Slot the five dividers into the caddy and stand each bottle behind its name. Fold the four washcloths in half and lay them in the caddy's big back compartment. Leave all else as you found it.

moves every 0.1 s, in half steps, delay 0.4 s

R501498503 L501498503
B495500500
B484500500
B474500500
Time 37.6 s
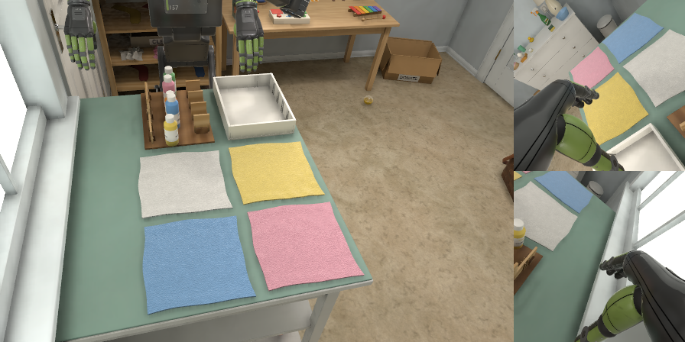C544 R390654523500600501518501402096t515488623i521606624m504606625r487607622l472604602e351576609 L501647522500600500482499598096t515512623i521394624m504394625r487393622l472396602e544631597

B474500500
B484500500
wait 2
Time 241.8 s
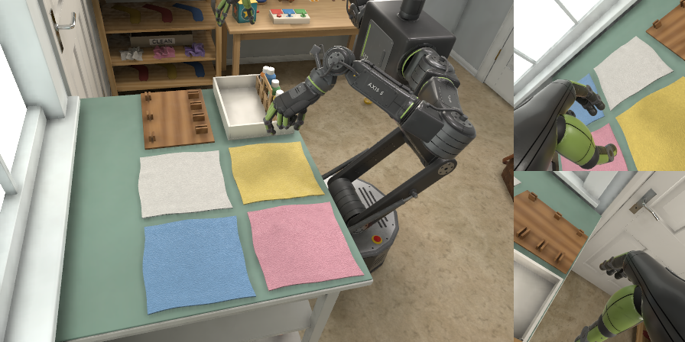C544 R497654590501600500403501476096t515488623i521606624m504606625r487607622l472604602e581577632 L535661451501600501597499523052t515487624i524420625m506420625r490460566l479461560e621631413

B499544500
B499538500
B499533500
B499526500
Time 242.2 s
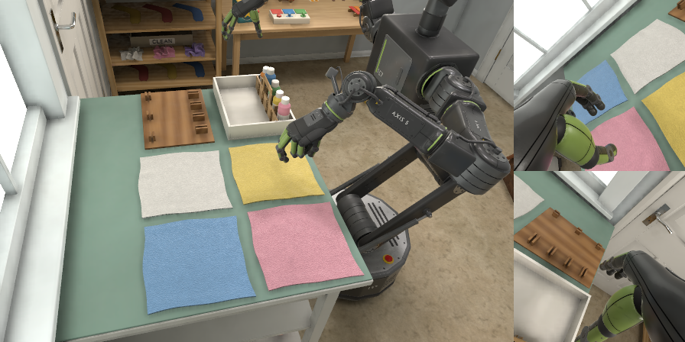C544 R503654568501600500403501476096t515488623i521606624m504606625r487607622l472604602e585577614 L541661430500600501597499523052t515487624i524420625m506420625r490460566l479461560e626631394

B500518500
B500510500
hold
hold
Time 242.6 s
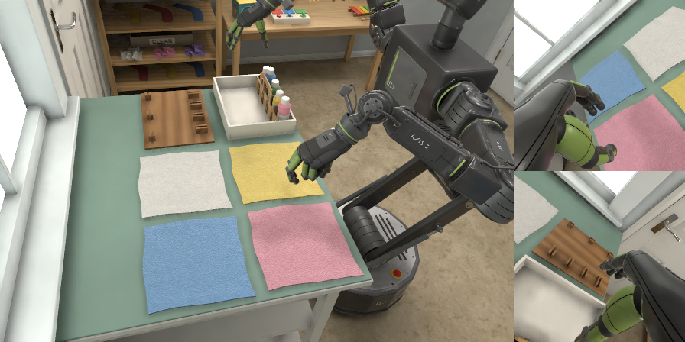C544 R507654552501600500403501476096t515488623i521606624m504606625r487607622l472604602e590577597 L545661413500600501597499523052t515487624i524420625m506420625r490460566l479461560e631631378

hold
hold
hold
R503498499 L503498499
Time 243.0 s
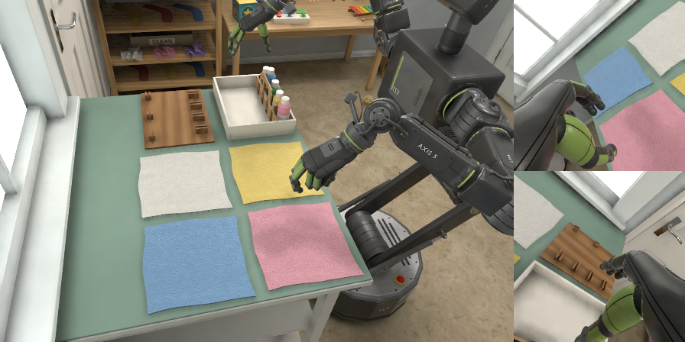C544 R508654547501600500403501476096t515488623i521606624m504606625r487607622l472604602e591577592 L546661408500600501597499523052t515487624i524420625m506420625r490460566l479461560e632631373

Rr500497501
Ri501500500m501500500r500476499l501488505
Ri502500500m502500500r501442481l505457504
Rr502440455l507437481
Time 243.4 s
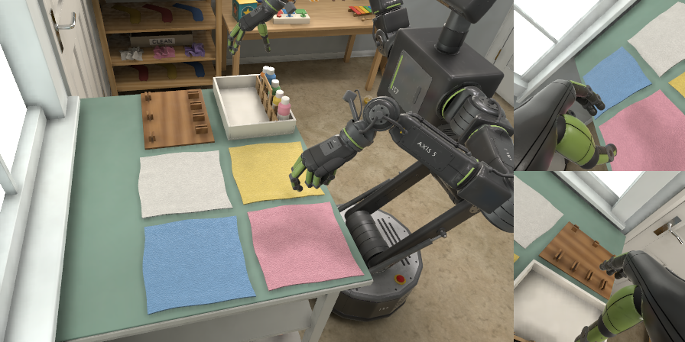C544 R509654547501600500403501476096t515488623i521606624m504606625r487607622l472604602e591577592 L547660409500600501597499523052t515487624i524420625m506420625r490460566l479461560e632631373

Ri502500500r502461451l505449456
Rr501488467l503477458
Rr501499488l501498477
Rr501500497l500502493
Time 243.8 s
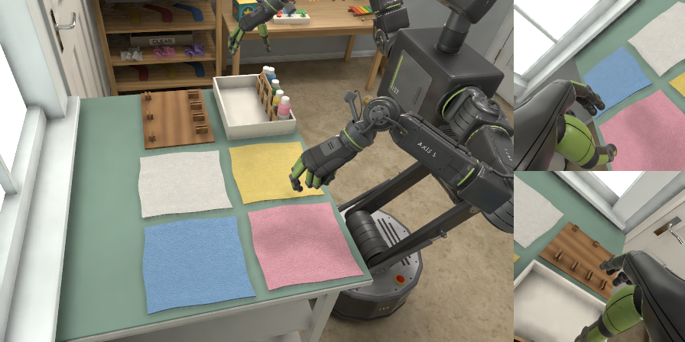C544 R508654547501600500403501476096t515488623i522605624m505606625r487578620l473588608e591577592 L546660409500600501597499523052t515487624i524420625m506420625r490460566l479461560e632631373

Rr501500498l500501496
R502496507r500501496l500500496
R501492515497504501500
R501486526497508501500
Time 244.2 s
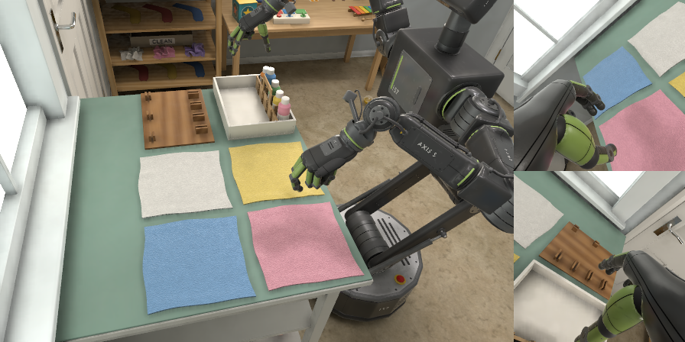C544 R509654547501600500403501476096t515488623i524605624m506606625r490539571l479538564e591577592 L547660409500600501597499523052t515487624i524420625m506420625r490460566l479461560e632631373

R501482537497510503500r500500499
R502478548495512502500e523512536
R505478557493514502500e528520546
R505478568490516503500e533524550
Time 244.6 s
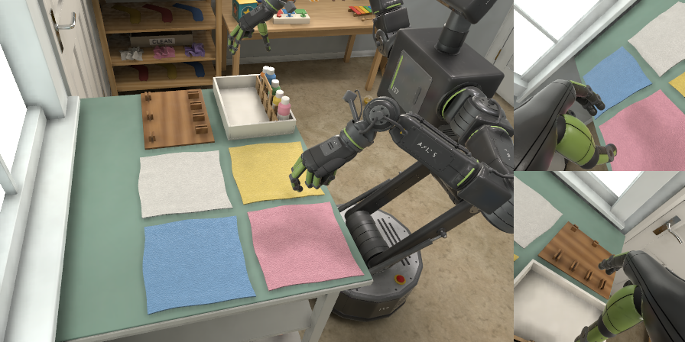C544 R508653549500600499402500478096t515488623i524605624m506606625r490540567l479539559e593577594 L546660409500600501597499523052t515487624i524420625m506420625r490460566l479461560e632631373

R509480574490518503500e536528554
R512484577489518502500e537534556
R515490576485520501500e538544559
R518498573484520498500e537554561
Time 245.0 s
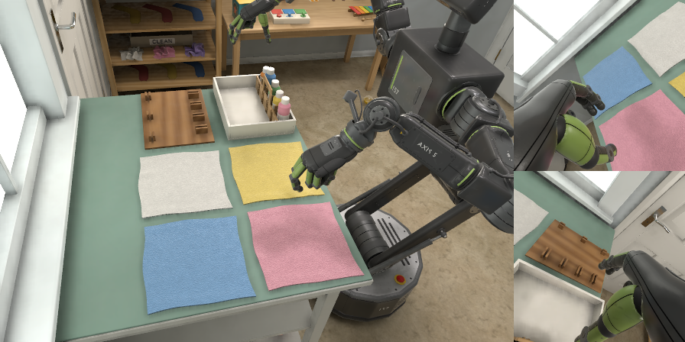C544 R509649560498600494401498488096t515488623i524605624m506606625r490540566l479539559e599581603 L547660409500600501597499523052t515487624i524420625m506420625r490460566l479461560e632631373

R520506567482518498500e533564561
R520516561480516497500e530572558
R519526547479514494500e521582553
R516534531479510492500e511590547
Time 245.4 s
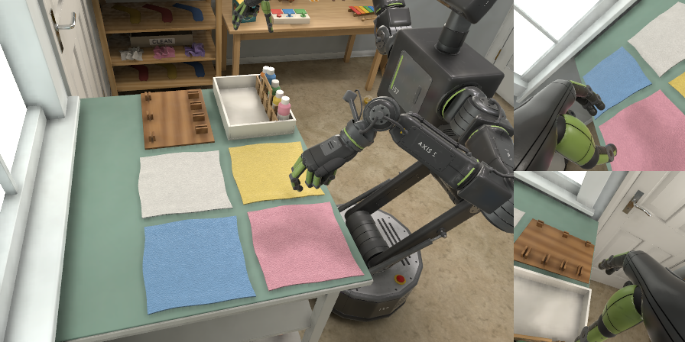C544 R511646576496599484400496502096t515488623i524605624m506606625r490540566l479539559e607590616 L546660409500600501597499523052t515487624i524420625m506420625r490460566l479461560e632631373

R510538512477506492500e498596540
R507542494478502490500e486598531
R501542475480498491500e473602522
R495538456482492491500e458598510
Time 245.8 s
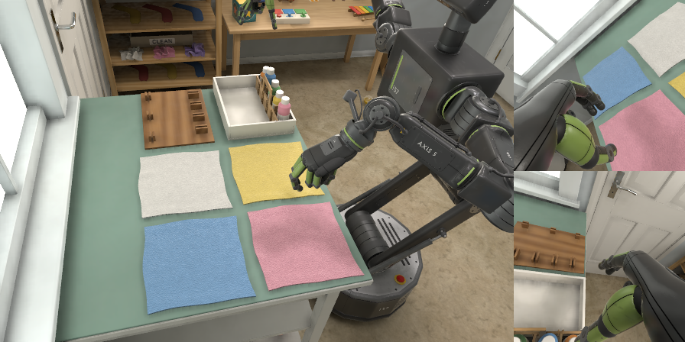C544 R515650587496595469401500514096t515488623i524605624m506606625r490540566l479539559e612608628 L547660409500600501597499523052t515487624i524420625m506420625r490460566l479461560e632631373

R492532435484488490500e444588496
R489526419486484491500e432584488
R488514406490482492500e422574476
R489500396495478496500e416558463
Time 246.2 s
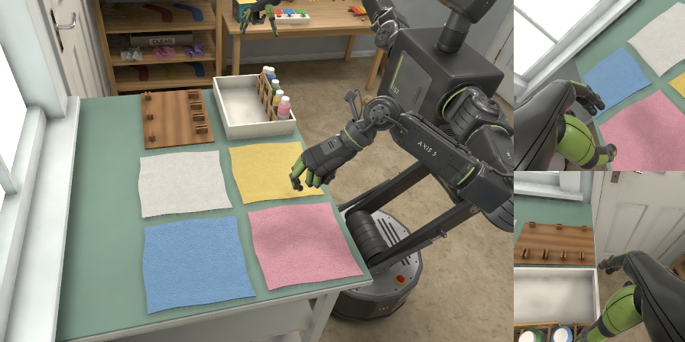C544 R516658585501590456401508515096t515488623i524605624m506606625r490540566l479539559e610625633 L547660409500600501597499523052t515487624i524420625m506420625r490460566l479461560e632631373

R493488387501476498500e414540456
R497480386506474500500e409520445
R501470386509474503500e413508440
R506464389512476507500e417490436
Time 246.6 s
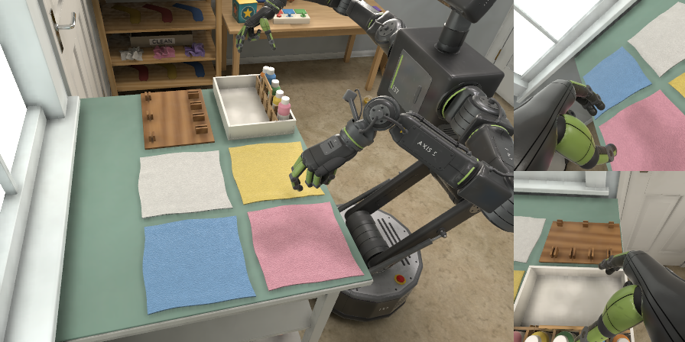C544 R513664565514584447401516500096t515488623i524605624m506606625r490540566l479539559e591645628 L546660409500600500597499523052t515487624i524420625m506420625r490460566l479461560e632630373

R511458393514478509500e423478431
R515454401517480511500e431466432
R519454409519480513500e441460434
R521454418520482514500e448456432 Le500498500
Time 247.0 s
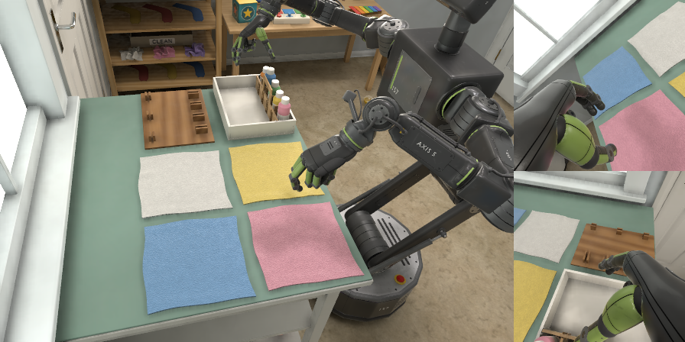C544 R513661544522586454403517484096t515488623i524605624m506606625r490540566l479539559e576648618 L546660409501600501597499523052t515487624i524420625m506420625r490460566l479461560e632631373

R524452428522486516500e458452435
R525458439522490516500e467448439
R524458447520490516500e475452446
R521462454518492515500e482454451
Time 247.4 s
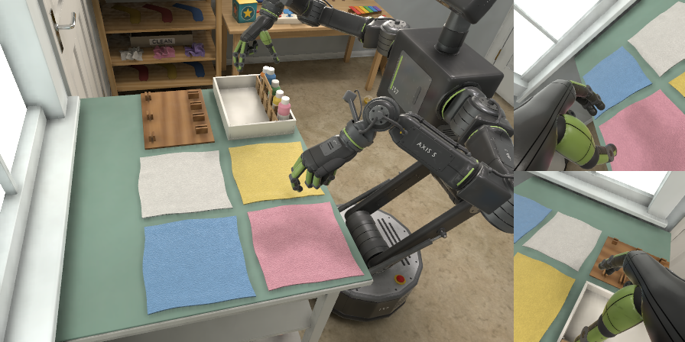C544 R515652523522593469405512470096t515488623i524605624m506606625r490540566l479539559e561642604 L546660409501600501597499523052t515487624i524420625m506420625r490460566l479461560e632631373

R520468463515494516500e488456457
R517474470512496513500e492464463
R515476476511498510500e494470470
R513482483508498507500e496478475
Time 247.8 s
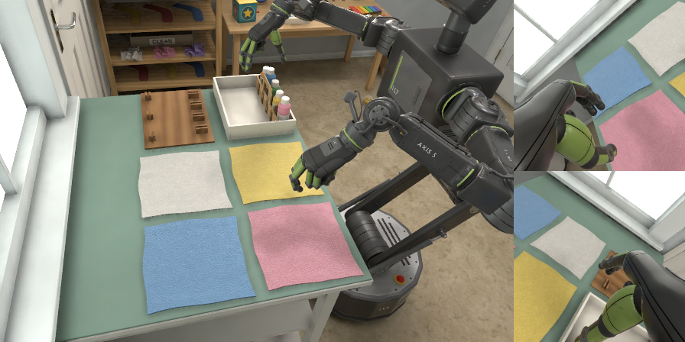C544 R520642508511599488408506462096t515488623i524605624m506606625r490540566l479539559e553628588 L547660408500600501597499523052t515487624i524420625m506420625r490460566l479461560e632631373

R510486491506498507500e499482485
R505494498
R504496501
hold
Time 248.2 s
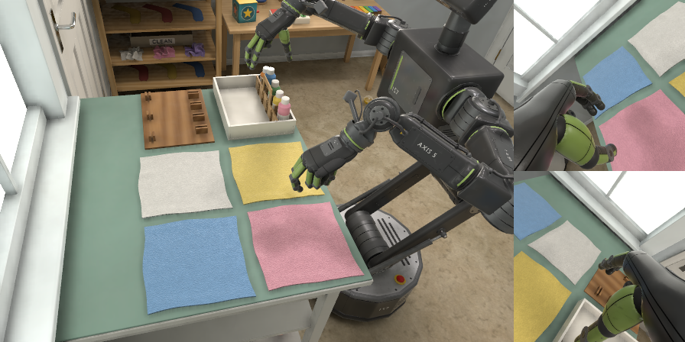C544 R522637502503600497408502461096t515488623i524605624m506606625r490540566l479539559e552622582 L547660408501600501597499523052t515487624i524420625m506420625r490460566l479461560e632631373

R501498503 L501498503
hold
hold
hold
